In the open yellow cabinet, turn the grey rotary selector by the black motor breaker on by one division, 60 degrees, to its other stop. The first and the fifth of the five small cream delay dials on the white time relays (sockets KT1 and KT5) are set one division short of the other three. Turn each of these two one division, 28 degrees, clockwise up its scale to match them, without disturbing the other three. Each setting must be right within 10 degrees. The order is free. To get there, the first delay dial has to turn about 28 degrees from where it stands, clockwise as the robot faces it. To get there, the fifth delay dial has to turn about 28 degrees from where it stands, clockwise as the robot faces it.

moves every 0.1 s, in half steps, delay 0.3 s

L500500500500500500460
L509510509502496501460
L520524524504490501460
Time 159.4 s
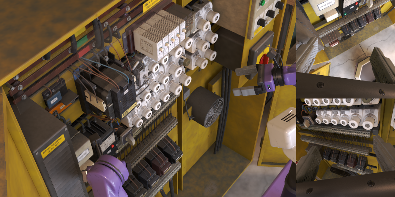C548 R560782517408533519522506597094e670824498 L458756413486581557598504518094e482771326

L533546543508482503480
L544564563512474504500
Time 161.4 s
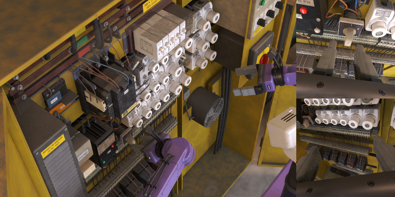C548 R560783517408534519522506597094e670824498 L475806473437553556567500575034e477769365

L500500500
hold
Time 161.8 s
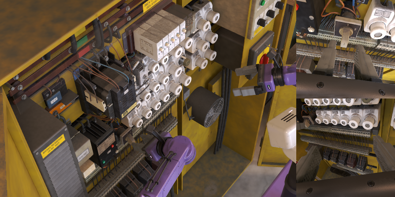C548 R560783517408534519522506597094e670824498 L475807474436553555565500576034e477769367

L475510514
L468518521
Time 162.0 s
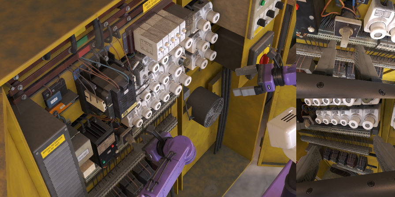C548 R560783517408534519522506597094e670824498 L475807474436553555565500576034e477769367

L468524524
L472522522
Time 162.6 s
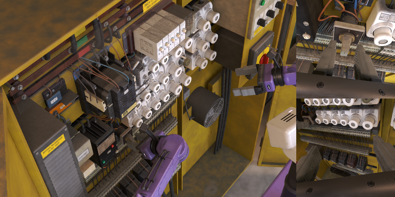C548 R560783517408534519522506597094e670824498 L469811479436553555565500576034e476772370

hold
L498500499500500500466
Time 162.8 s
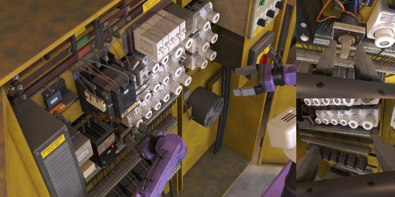C548 R560783517408534519522506597094e670824498 L468811479436553555565500576034e476772370

hold
hold
hold
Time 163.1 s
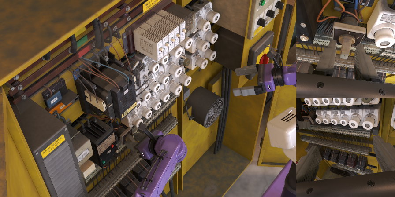C548 R560783517408534519522506597094e670824498 L468812479436553555565500576023e476772370

hold
L500500500497500505500
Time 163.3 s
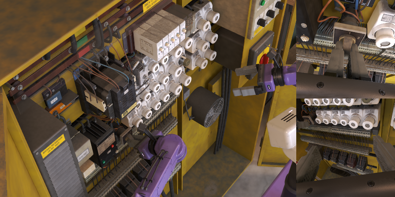C548 R560783517408534519522506597094e670824498 L468812479436553555565500576014e476772370

L498500499486500512500
L498500499475500522500
L497500498468500529500
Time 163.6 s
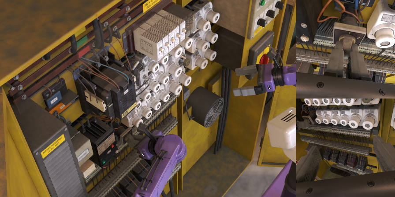C548 R560783517408534519522506597094e670824498 L468812479436553555565500576014e476772370

L498498496462500534500
L498498496459500537500
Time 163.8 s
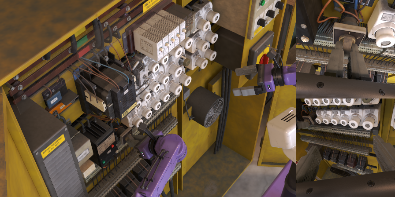C548 R560782517408533519522506597094e670824498 L468811479434553553565507575014e477771371

L498498496458498536500
L498498496459498537500
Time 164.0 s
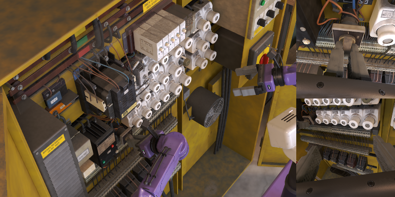C548 R560783517408533519522506597094e670824498 L468811479429552548565519574014e480768374

L498498496459498537500
L498498496459498537500
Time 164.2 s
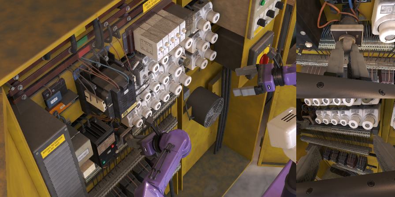C548 R560783517408534519522506597094e670824498 L468811479424550543562534571014e483765378

L498496496459500537500
L498496496460500536500
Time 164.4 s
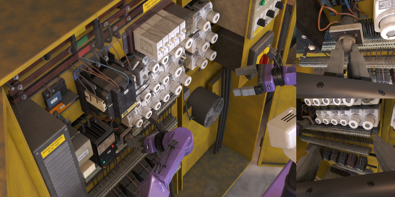C548 R560783517408534519522506597094e670824498 L467811478420546537558547566014e487762381

L500496497460500536500
L500496497462498534500
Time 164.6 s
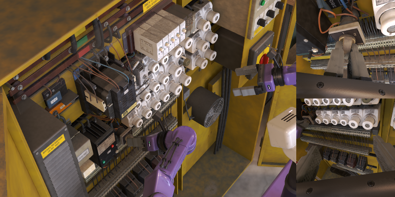C548 R560783517408534519522506597094e670824498 L467811478415542532553560561014e491760384

L498496499464498531500
L498496499469498527500
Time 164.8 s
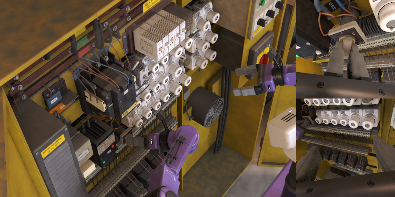C548 R560783517408534519522506597094e670824498 L467811478411536527545573551014e495758388

L498498499479498520500
L500498500
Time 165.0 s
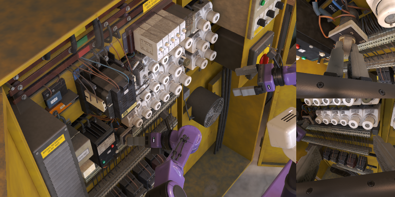C548 R560783517408534519522506597094e670824498 L467811478408532524540580545014e499757391

hold
L500498500499500502500
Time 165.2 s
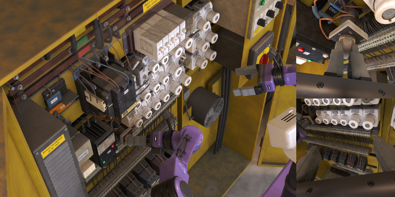C548 R560783517408534519522506597094e670824498 L467810478406527522534586539014e502756393

hold
hold
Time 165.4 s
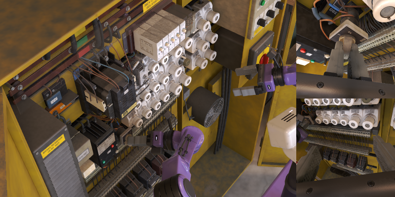C548 R560783517408534519522506597094e670824498 L467810478406526521533587538014e503756393

R480482493503504502460e501470508 L500498500499500502521
R458462487509510504460 L502498497
R430436478515516506460 L516500484
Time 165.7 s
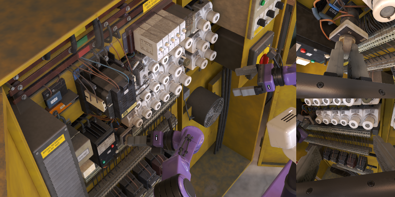C548 R560783517408534519522506597094e670824498 L467810478406526521533587538014e503756393

R410418471520520507462 L531502470
R398404468523522509500 L542502461
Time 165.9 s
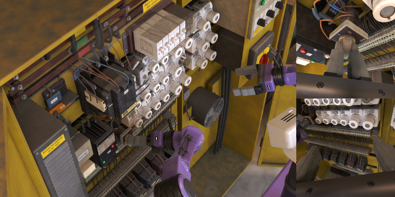C548 R559782516408533520523506597064e670820499 L467810478406526521533587538033e503756393

R393400464523522509500 L548502456500500500540
R393398464524524512500 L560506449500500500540
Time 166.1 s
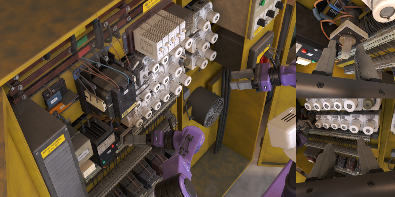C548 R554777515408531525527502596025e667811503 L468810477406526521532587537035e504755393

R392398466524524512500 L567512442500498500530
R392398466524524512500 L562514446
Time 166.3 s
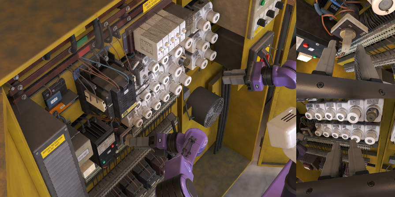C548 R546769513410528533533497594016e662799506 L471810474406526521532587537049e505753391

R392396466524524512500 L550514457
R393396464524524512500 L529510472
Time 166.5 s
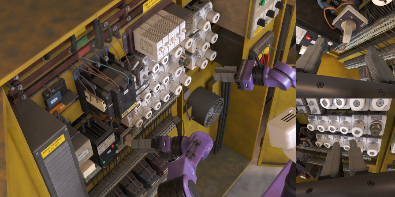C548 R535760509412522542541491591016e655786508 L477811469406526522532587537075e506751390

R395398465524524512500
R399404466525524510500
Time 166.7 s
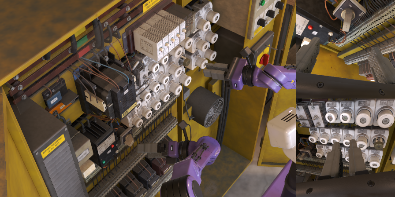C548 R529754508413519547545488588016e647775507 L481812465406525521532587538094e508750389

R409410470522522510500
R425424474519518508500
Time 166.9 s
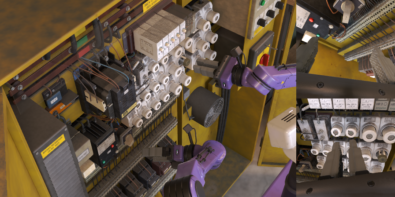C548 R521746505416513553551484585016e638764504 L484813463406525521532587538094e509749389

R441438480514514508500
R462460488
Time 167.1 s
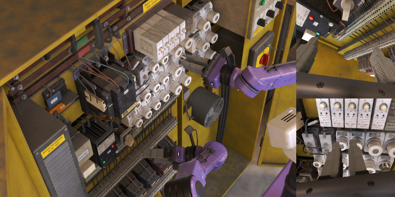C548 R513739502419508559556480580016e629757499 L484813463406526521532587538094e509749389

R482480495
R494492498502502501500
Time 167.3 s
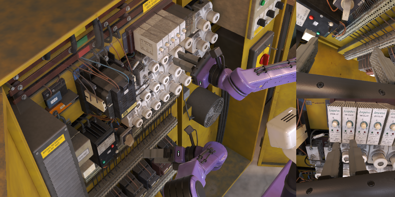C548 R506733500422503563561477576016e623752495 L484813463406526521532587538094e509749389

hold
hold
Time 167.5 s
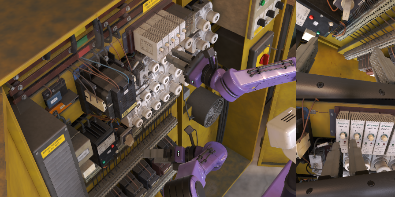C548 R503729499424501565563476574016e620750494 L484813463406526521532587538094e509749389

hold
R492498504
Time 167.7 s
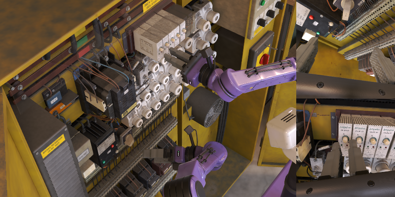C548 R503729499424500565563476574016e620750493 L484813463406526521532587538094e509749389

R483496510502502501500
R476496517
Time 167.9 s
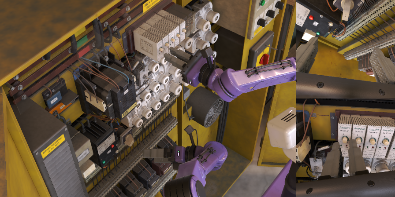C548 R503729499424500565563476574016e620750493 L484813463406526521532587538094e509749389

R473496520
R477498518
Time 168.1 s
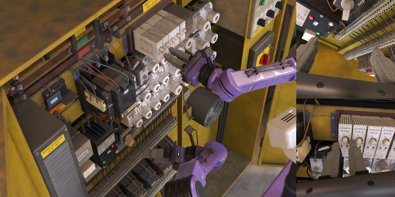C548 R502729500424500565564476573016e619750493 L484813463406526521532587538094e509749389

R482498515
R490500510
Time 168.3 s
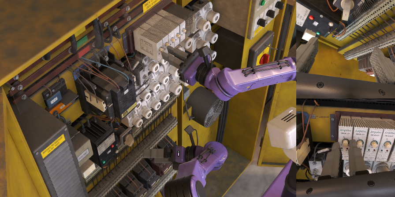C548 R500728501425499566564476573016e617750493 L484813463406526521532587538094e509749389

hold
R499500502
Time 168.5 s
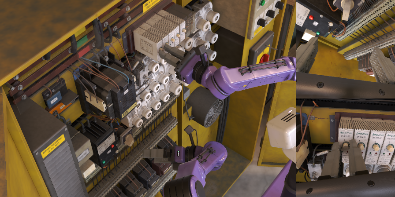C548 R498728502425500566564476573016e616750493 L484813463406526521532587538094e509749389

hold
hold
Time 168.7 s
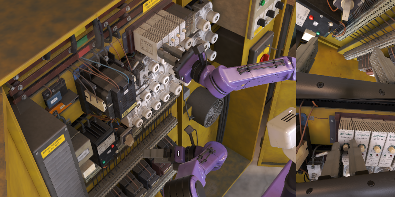C548 R498728503425499566564476573016e616750493 L484813463406526521532587538094e509749389

R500500500500500500484
hold
hold
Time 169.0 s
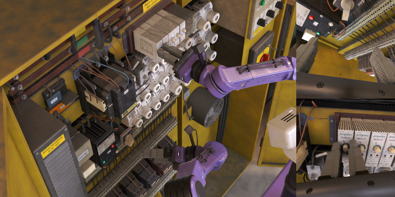C548 R498728503425499566564476573016e616750493 L484813463406526521532587538094e509749389

hold
R500500500494500505500
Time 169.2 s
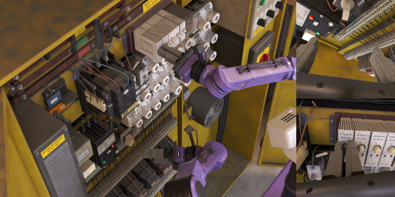C548 R498728503425499566564476573008e616750493 L484813463406526521532587538094e509749389

R500500500479500517500
R500500500464500531500
R500500500452500540500
R500500500451500542500
